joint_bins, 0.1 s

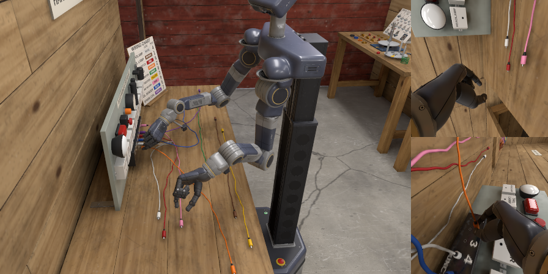R joints 25 34 -64 80 41 -37 -75, 597 11 903, 77 1 -64, -1 100 0, 2, tips 16 35 125, 16 59 126, 7 45 64, -10 43 56, -22 42 52. L joints 17 6 34 114 25 -67 -93, 420 490 972, 32 69 -65, -91 42 0, 13, tips 15 -27 124, 15 -66 126, 6 -43 74, -10 -40 66, -21 -39 60. Torso joints 635. Base. Camera 395 1304 1733, -5 -85 -52, -100 6 0

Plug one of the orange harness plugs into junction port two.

128 128 128 128 128 128 128 0 128 128 128 128 128 128 128 128 128 128 128 128 128 128 128 128 128 128 128 128 128 128 34 128 128 128 128 128 128 128 128 128 128 128 128 128 128 128 128 128 128 128
